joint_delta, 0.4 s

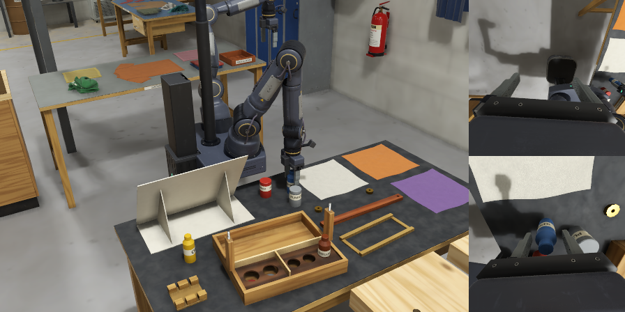R joints 23 21 -18 147 -85 9 43, 204 -320 71, 0 0 -100, 1 -100 0, 62. L joints -8 8 3 73 -21 103 7, 408 273 482, 0 0 -100, 0 -100 0, 110. Torso joints 590. Base. Camera -620 -1711 1060, 33 81 -48, 92 -40 -4

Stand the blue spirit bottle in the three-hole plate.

R494509491500441494560500 B500500500
